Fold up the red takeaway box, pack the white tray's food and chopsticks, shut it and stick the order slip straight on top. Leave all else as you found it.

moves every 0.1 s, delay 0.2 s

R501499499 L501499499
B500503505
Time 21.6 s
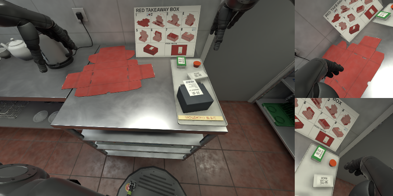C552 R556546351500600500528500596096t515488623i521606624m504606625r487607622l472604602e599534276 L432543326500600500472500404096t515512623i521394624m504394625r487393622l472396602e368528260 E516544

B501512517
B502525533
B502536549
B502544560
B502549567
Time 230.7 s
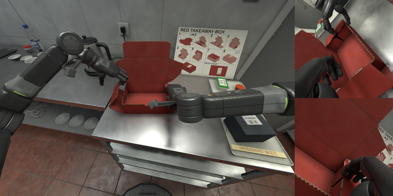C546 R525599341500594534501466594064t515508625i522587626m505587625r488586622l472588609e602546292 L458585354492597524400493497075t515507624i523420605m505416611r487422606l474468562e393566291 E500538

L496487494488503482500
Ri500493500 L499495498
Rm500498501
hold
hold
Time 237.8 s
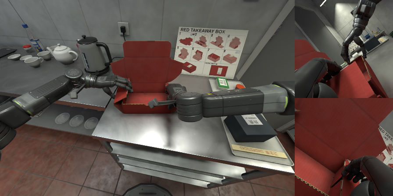C546 R525598341501594534501466594062t515508625i521586625m504585625r488586622l472588609e602545292 L470597349561579500421561500083t515504624i521405626m504407626r488410621l472407608e387572284 E500538

Rt501506499m501501501 L513498499500501505500t501456495i501520499m500507499r500506500l500505502e506498506
L510497499500501504500e504498504
L506497499500501503500m500503500
L504497499500501502500i501515500m500501500r500506500l499504501
Rm502502501 L503498499t500461496i501513500m500500501
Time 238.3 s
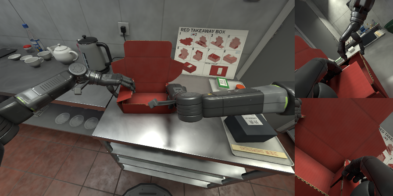C546 R525598341501594534501466594062t514508624i520586625m503585625r488586622l472588609e602545292 L473597350552585500415552499072t516500624i520412625m504415625r488411621l473407608e389570287 E500538

Rt502506500 Lt499465496i501512500m500499500l499503501
Ri501484499 Lt499467497i501511500r500504500l499501501
R501500500500500500500i501484500 L501499500500500500500
Rt502506501 Ll499503501
Ri500494500 Ll499501500
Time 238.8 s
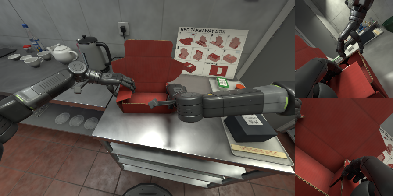C546 R525598341501594534501466594063t514508624i520586625m504586625r488586622l472588609e602545292 L472597350550587500413550500071t516499624i520413625m504415625r487412622l473408608e389568287 E500538

Ri500510500m501497500 Lt499468495i501518499m500506499r500506500l499504501
Rt501501500i500513500m500496500 Lt498471495i501519499r500507500l499506502
Ri500510500m500495500 Lt497478497i502514500m500503500r500503500l499504501
Rt501500500m500494500 Lt497485499i502509500m500498501l499502501
Rt501499500 Lt496487499i502507500m500497501l498501500
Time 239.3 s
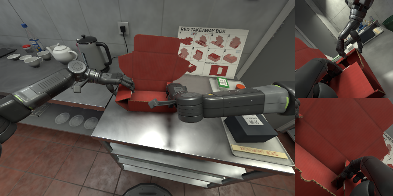C546 R525598341501594535502465594059t516512625i521582625m504589626r488586622l472588609e602545291 L472596349549587501413549499060t516491624i520415625m504418624r487414622l473410609e389568286 E500538

R500503498t500497500i500502500m501495500r500501500l500501500 Lt498493500i501504500m500499500r500501500l499501500
R500505498t500496500m501495499 Lt500499500i500501500m500502499l500502500
R500507498 L501501498t500499500i500499500m500501499r500499500l500501500
R500508499t499498500 L499503499500501498500t500499500i500499500m500499500r500498500l500498499
R501508499m500494500 L498505500500500497500t500499500i500498500m500498500r500497500l499495498
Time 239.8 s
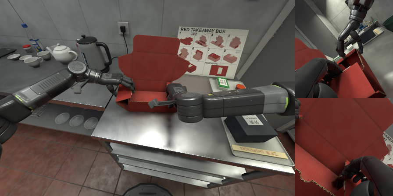C546 R525598341501594535501465594064t516508625i521586625m505589625r488587622l472589609e602546291 L472597349549587501413549499064t516495624i520414625m504417625r487414622l474412609e389568286 E500538

R502508499 L497506500500500497500t499500500i500498500m500497500r500497500
R503508498m499494501 L497508499500500497500t499505500i501492500m500491500r500492500l498489496
R504508498m498493501 L497509499500500496500t499507500i501489500m500490500l498489496
R506508499 L498509499500500496500t499506500i502490499l498491496
R507508499 L498508500500500496500t500502500l499499499
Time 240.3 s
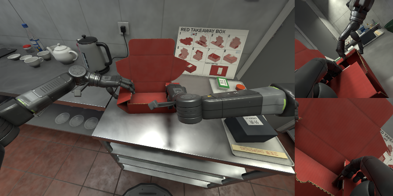C546 R525599341500593536501464593065t515507625i521586625m506589625r488587622l472589609e602547291 L472600349554584501416554499076t516499624i520407625m504410625r487407622l473405607e389571285 E500538

R508508499m497492501 L499506500t500499501i501498500m500499501l500503501
R508508499 Li501501501l500503502
R508508498 Lt500499500l501503502
R507508498m498492501 L502500499i500504501
Ri499500500 Li500504501l500501500
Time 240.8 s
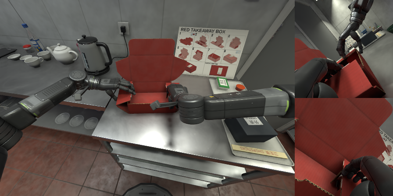C546 R527599342500593537500463593065t515507625i521586625m505588625r488587622l472589609e604547290 L471603350558582501418558499086t515502625i521399625m504405625r487404622l472403606e389575284 E500538

Rm498491501 Ll500499500
Li500503500
Ll499498499
R505509498 Li500502500
hold
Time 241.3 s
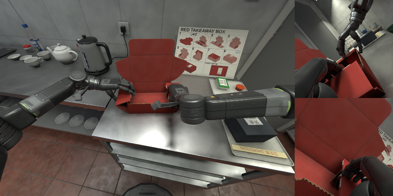C546 R527599342500593537500463593065t515507625i521587625m504588625r488587622l472589609e605547290 L471603349558582501418558499083t515502624i521403626m504405626r487404622l473404607e389575284 E500538

Rm498491501
Rm498490500 L501498499
hold
Rm498490500
hold
Ri501500500
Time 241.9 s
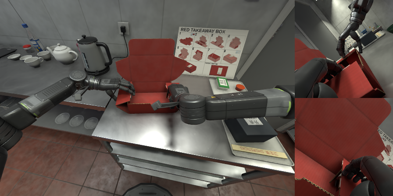C546 R527599342500593537500463593065t515507625i521587625m504588625r488587622l472589609e605547290 L471603349558582501418558499082t515502624i521404626m504405626r487404622l472404606e389575284 E500538

hold
L501498499t500503500i500497500m500497500r500497500l500498499
L499494499t500508500i500491499m500491500r500492500l500494497
L496490499t500509499i500490498m500489500r500490500l500493497
L493488499t500506499i500493498
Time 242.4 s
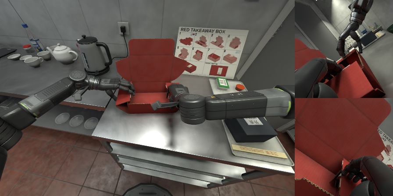C546 R527599342500593537500463593065t515507625i521587625m503587625r488587622l472589609e605547290 L471603349558582501418558499084t515503624i521403626m504404626r487404622l472403606e389575284 E500538

Rm499491500 L492487499i500499499l500497499
L489481500
Rm500491500 L487474500500500501500i500499500
Ri499500500 L490473502502499506500
L497476503504498513500
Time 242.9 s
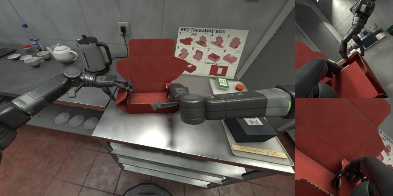C546 R527599342500593537500463593065t515507625i521587625m503587625r488587622l472589609e605547290 L467597349557582501418558499096t515512623i521397625m504394626r487394622l472396602e387572283 E500538

L505481505505498520500
L509482507506497524500
L510484508507496526500
L510484508508496526500e512462513
L510485507508497526500
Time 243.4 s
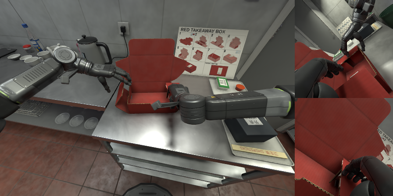C546 R528599342501593537501463593065t515507625i521587625m504587625r488587622l472589609e605547290 L464587351540591506409541500096t515512623i521394624m504393626r487394622l472396602e387561286 E500538

Rm500490501 L511485507508496526500
Ri501500500 L511485507507496526500l500501501
L510487507507496524500
L506491505505498515500l500500501
L503496502502499506500
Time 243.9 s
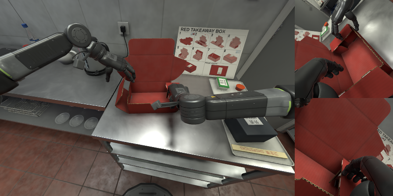C546 R528599342501593537501463593065t515507625i521587625m504587625r488587622l472589609e605547290 L467580356492597521400493495096t515512623i521394624m504393626r487394622l472395602e396543293 E500538

R502509498
L500499499
Rm499491500
hold
hold
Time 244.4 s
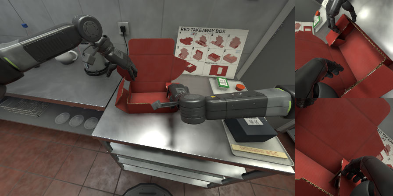C546 R528599342501593537501463593065t515507625i521587625m504587625r488587622l472589609e605547290 L468577358478594525402480492096t515512623i521394624m504393626r487394622l472397603e400538295 E500538

Lt517492502i501493497m500497499r500499499
Lt548462497i502484492m500485497r500492497l499497498
Lt559431479i504471481m500473492r498483493l496495497
Lt536413460i504474480m500463482r497474487l492487490
Lt494420455i503484486m501474485r496471480l489481483
Lt477450470i502494494m501487490l492487488
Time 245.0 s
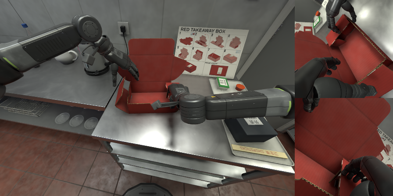C546 R528599342501593537501463593065t515507625i521587625m504587625r488587622l472589609e604547290 L468577358478594525402480492076t574462613i524371611m504371620r486381617l470395602e400538295 E500538

Lt485482490i501495495m500493493r499493494
Rm499492501 Lt493496500i500504503m500499498r500501501l498497496
Lt501501501i498527512m500518510r501512509l499499499
Lt502503502i497549510m500546515r502534514l502515508
Lt502503502i498546500m500553504r503551507l506536509
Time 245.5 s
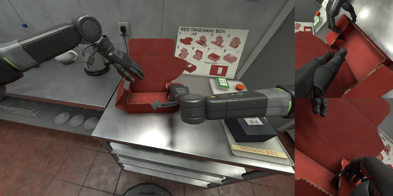C546 R528599342500593537501463593065t515507625i521587625m504587625r488587622l472589609e604547290 L468577358478594525402480492027t560399577i526363603m504351606r483359602l461380589e400538295 E500538

Lt502502501i499530492m500542494r503547496l507545500
Lt504502500m500521493r501526493
Lt503502501m500509497l501513495
Lr500504497l500505497
Rm498492500 Lt504509505i500501500r500502498l497505503
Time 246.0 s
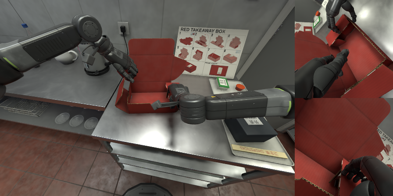C546 R528599342500593537501463593065t515507625i521587625m504587625r488587622l472589609e604547290 L468577358478594525402480492000t564403578i523419605m504414612r487419608l468428593e400538295 E500538

Lt501507505l498505503
Lt505510504l500509497
Lt522525506l501510496
Ri499500500 Lt524527506l501509496
Rm499492501 Lt521528504l502508495
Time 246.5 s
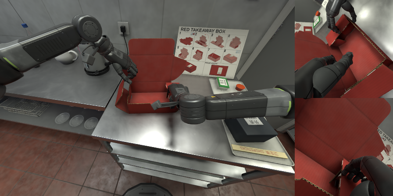C546 R527599342500593537500463593065t515507625i521587625m503587625r488587622l472589609e605547290 L468577358478594525402480492000t568413585i523420605m505416611r487421606l467438592e400538295 E500538

Rm500492501 Lt510524504l503507495
Lt504521506l503507495
Lt504521504l502506494
Lt504521502l502506494
Lt500521504l502505494
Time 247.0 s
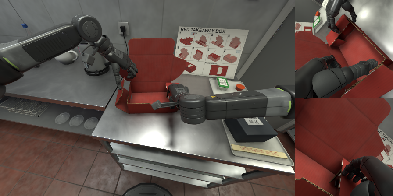C546 R527599342500593537500463593065t515507625i521587625m504587625r488587622l472589609e604547290 L468577358478594525402480492021t594454594i523420605m505416611r487421606l470451585e400538295 E500538

Lt495521506l502504493
Lt493521506l502504493
Lt493521504l502504494
L500506501501500500500t495520501l502504495
L498517503504500501500t494514502l501504495
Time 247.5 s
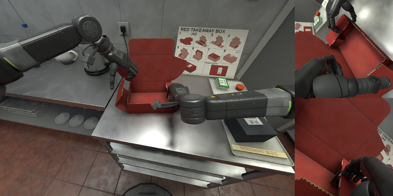C546 R527599342500593537501463593065t515507625i521587625m504587625r488587622l472589609e604547290 L468577358478594525402480492050t591483601i523420605m505416611r487421606l473458575e400538295 E500538

L496526504505500501500t492509504l501503495e492509496
L495528504505500500500t491505505l501503496
L496527503t489503506l502503496
L496527501502500500500t486503508l500504496
L496522500t484503508
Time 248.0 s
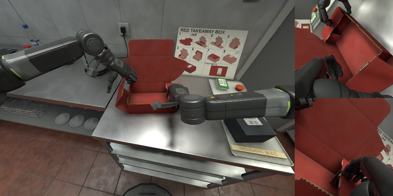C546 R528599342500593537501463593065t515507625i521587625m504587625r488587622l472589609e604547290 L466588360478593530403480491072t578505607i523420605m505416611r487421606l475464566e398542294 E500538

Rm499492500 L492516500t484502507l499502498
L492512499t484501506l499501499
L496509499t483501505
L500508499t483501504l499500500
L501506499t483500504l499500500
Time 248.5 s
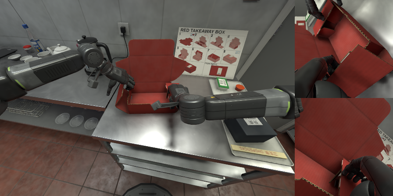C546 R528599342500593537501463593065t515507625i520587625m504587625r488587622l472589609e604547290 L463598360478592532403480491076t553509619i523420605m505416611r487421606l475468562e395548293 E500538

Ri501500500 L501505498t482500503
L500507497t482499502
Ri501499500 L500508497t483498501
Ri500499500 L500508497t488498500
L500507498
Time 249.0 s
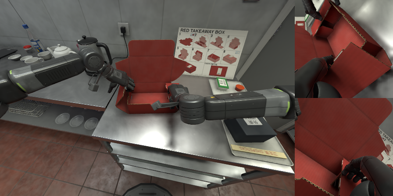C546 R527599342500593537501463593065t515507625i521587625m504587625r488587622l472589609e604547290 L463600360479592532402481491075t524509624i523420605m504418610r487421606l474468562e394549293 E500538

hold
L499506500
Rm500491501
hold
hold
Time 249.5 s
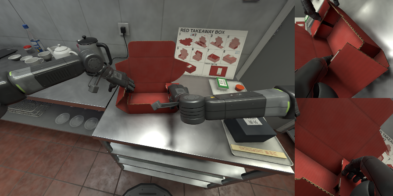C546 R527599342500593537501463593065t515507625i521587625m504588625r488587622l472589609e604547290 L463601359479592533402481491073t515507624i523420605m504419609r487421606l474468562e393550292 E500538

R502510499
R502512499 L500505500
L500501500
L501497500e503492502
Rm499490500 L502493501e504491503
L504488500
L506478497
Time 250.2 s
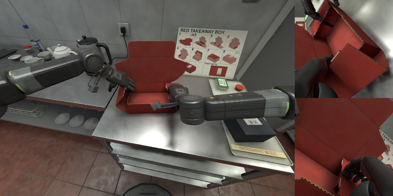C546 R528599342501593538501462593065t515507625i521587625m504587625r488587622l472589609e604548290 L463600359479592532402481491073t515507624i523420605m504417610r487421606l474468562e394549293 E500538

L507469493
L507463490
L506463489499500500500
Ri500501500 L503463488497501497500
L498467488495501492500e493491493
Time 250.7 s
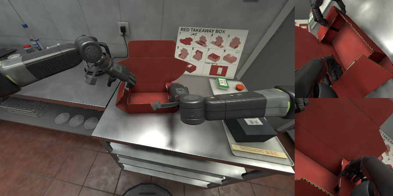C546 R527599342500593538501462593065t515507625i521586625m504587625r488587622l472589609e604547290 L465591357478592532402480491074t515507624i523420605m504416611r487421606l474468562e394543292 E500538

L492476491489503483500
L488484493484504475500
L486491495481505470500
Rm500491501 L486493496481505470500
Ri499500500 L491496498487503480500
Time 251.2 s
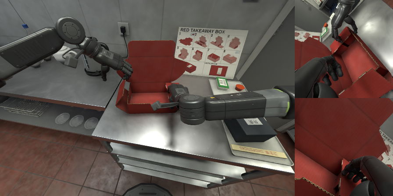C546 R527599342500593538501462593065t515507625i521587625m504587625r488587622l472589609e604548290 L465575352494597522400495495074t515507624i523420605m504416611r487421606l474468562e390543289 E500538

hold
hold
Ri500499500
Ri501499500
hold
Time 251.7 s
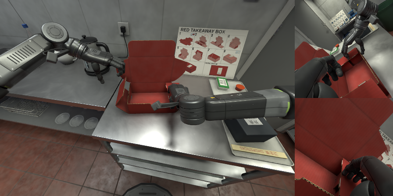C546 R528599342501593538501462593065t515507625i520587625m504587625r488587622l472589609e605547290 L462573349527596501404527498074t515507624i523420605m504416611r487421606l474468562e388551288 E500538

hold
L501501500
Rm499491502
hold
hold
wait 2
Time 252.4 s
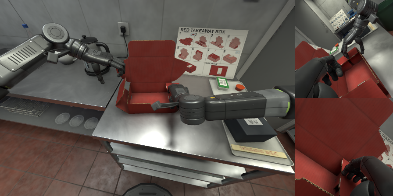C546 R528599342501593538501462593065t515507625i521587625m504587626r488587622l472589609e604547290 L462573349527596501404527498074t515507624i523420605m504416611r487421606l474468562e388551288 E500538

Lt500501500i499497506m500499501
Lt500502500i499489516m500496505r500496505l499501506
Rm500491500 Lt500504499i499476517m500486511r501487511l501494528
Lt500504499i499480511m500484511r501479513l501463545
Li499490503m500485507r501482509l496432533
Li499499500r500486504l493437510
Lm500496501
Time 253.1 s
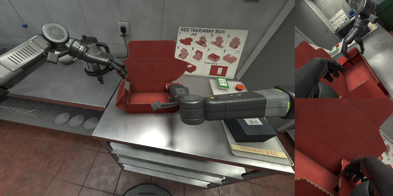C546 R528599342501593538501462593065t515507625i521587625m504587625r488587622l472589609e604547290 L462574349527596501404527498096t515512623i522394624m504400623r487403619l480447603e388551288 E500538

Ll498489495
L500500500t500497501i500507502m500505501r500504500l500503502
L498503500500500498500t500492501i500513501m500511500r500510500l500510505
Rm499491501 L495506499500500495500t500489501i500515501m500512500r500512500l500509504
L494507499500500494500t500488500i500511500m500512500r500512500l500508503
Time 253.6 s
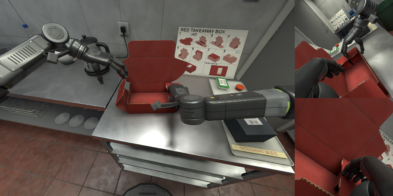C546 R528599342501593538501462593065t515507625i521587625m504587625r488587622l472589609e604547290 L461574349527596501404527498096t515511623i521399625m504397625r487396622l472400605e388551288 E500538

L494508499500500494500t500488500i500505500m500512500r500512500l500509502
L494508499500500494500t500488500i500505500m500510500r500511500l500507501e493507493
L493508499500500494500t500494500i500505500m500505500r500505500
Ri499500501 L493508499500500494500t500496500m500502500r500503500
L494508499500500494500t500494500i500503500m500502500
